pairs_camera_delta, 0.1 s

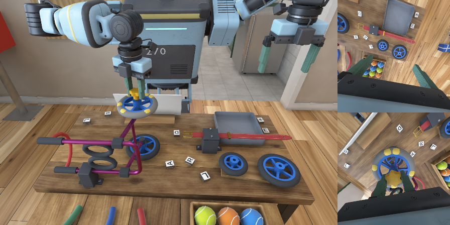R -107 -63 653, 1 80 61, 87 29 -40, 36. L 318 -124 551, 1 80 60, 100 0 -1, 110. Base. Camera 1407, -1 -80 -61

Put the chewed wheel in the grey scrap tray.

R: position x=+0 y=-2 z=-2 rotation rx=-0.5 ry=-15.7 rz=-12.4 grip=-35 | L: position x=+0 y=+0 z=+1 rotation rx=+0.1 ry=+0.0 rz=+0.0 | base forward=+0 left=+0 turn_left=+0.0
